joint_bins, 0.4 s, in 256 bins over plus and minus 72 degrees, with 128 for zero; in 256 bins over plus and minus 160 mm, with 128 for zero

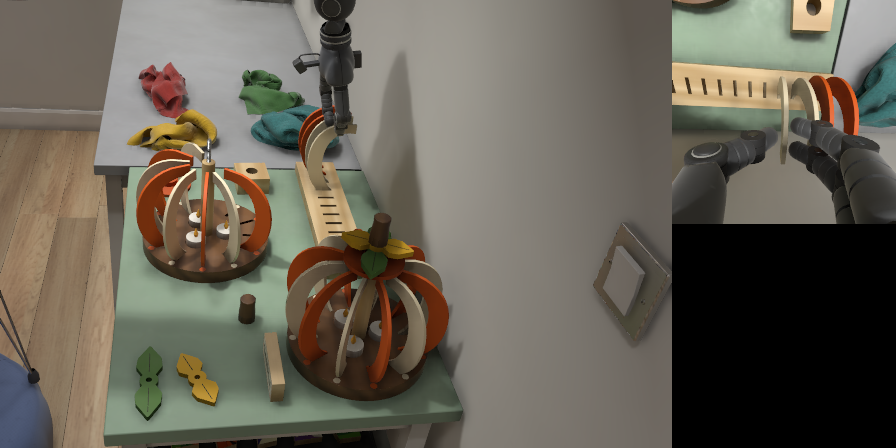R joints 101 11 -107 78 -69 6 68, 910 85 194, 18 9 -98, -2 100 9, 13, tips 0 -19 177, 15 17 178, -15 17 178. Torso joints 689. Base. Camera 580 -1170 830, 23 79 -57, 97 -19 13

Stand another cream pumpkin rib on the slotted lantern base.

127 129 128 129 129 127 128 21 128 128 128 128 128 128 128 128 128 128 128 128 128
